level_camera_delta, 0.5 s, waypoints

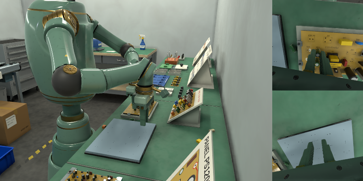R 31 400 795, 0 100 0, -33 0 -94, 22. L -6 456 1081, 1 100 1, 44 -1 90, 12. Base. Camera 1306, 0 32 95, 100 0 0

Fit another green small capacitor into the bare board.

R499501506500495500519 L500502500500500500514
